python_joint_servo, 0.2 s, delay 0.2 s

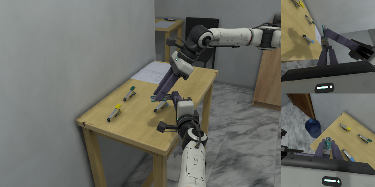R joints 74 48 -71 104 -110 67 21, 578 -151 915, 47 32 -82, 56 -83 0, 28. L joints 50 16 -83 91 -52 -18 14, 525 -187 903, 56 -83 0, 0 0 100, 10. Torso joints 309. Camera 247 520 1343, 45 -75 -49, -87 -49 -5
right.servo_j([1.297, 0.840, -1.234, 1.818, -1.925, 1.169, 0.363])
right.gripper.move(0.028)
left.servo_j([0.868, 0.284, -1.451, 1.589, -0.910, -0.322, 0.251])
left.gripper.move(0.010)
torso.move(0.309)

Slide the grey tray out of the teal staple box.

right.servo_j([1.295, 0.841, -1.234, 1.818, -1.927, 1.165, 0.361])
right.gripper.move(0.025)
left.servo_j([0.884, 0.270, -1.501, 1.615, -0.890, -0.381, 0.241])
left.gripper.move(0.008)
